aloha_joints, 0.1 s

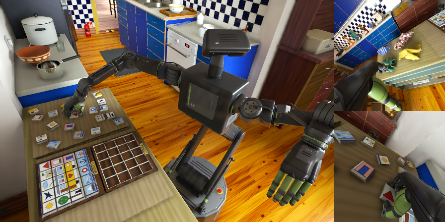R joints 101 81 -119 77 72 -42 40, 479 -622 11, -1 0 -100, 84 -54 -1, 27, tips 16 18 110, 16 76 111, 6 44 67, -9 40 59, -21 39 54. L joints 51 109 -15 115 106 -82 19, 326 429 311, 0 0 -100, -100 0 0, 96, tips 15 12 123, 21 -106 124, 4 -106 125, -13 -107 122, -28 -104 102. Torso joints 330. Base. Camera 797 399 813, -59 -52 -62, -68 73 4
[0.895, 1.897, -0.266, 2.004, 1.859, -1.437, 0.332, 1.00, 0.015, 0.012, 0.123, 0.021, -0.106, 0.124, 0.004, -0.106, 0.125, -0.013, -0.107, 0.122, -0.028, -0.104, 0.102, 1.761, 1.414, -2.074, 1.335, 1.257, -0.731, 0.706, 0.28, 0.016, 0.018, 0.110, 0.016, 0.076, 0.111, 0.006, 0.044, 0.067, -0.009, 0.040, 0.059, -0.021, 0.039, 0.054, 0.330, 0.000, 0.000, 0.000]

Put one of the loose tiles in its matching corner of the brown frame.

[0.896, 1.898, -0.266, 2.004, 1.859, -1.437, 0.332, 1.00, 0.015, 0.012, 0.123, 0.021, -0.106, 0.124, 0.004, -0.106, 0.125, -0.013, -0.107, 0.122, -0.028, -0.104, 0.102, 1.763, 1.414, -2.073, 1.337, 1.256, -0.733, 0.707, 0.12, 0.016, 0.027, 0.108, 0.017, 0.067, 0.108, 0.006, 0.044, 0.064, -0.009, 0.041, 0.058, -0.021, 0.040, 0.052, 0.330, 0.000, 0.000, 0.000]
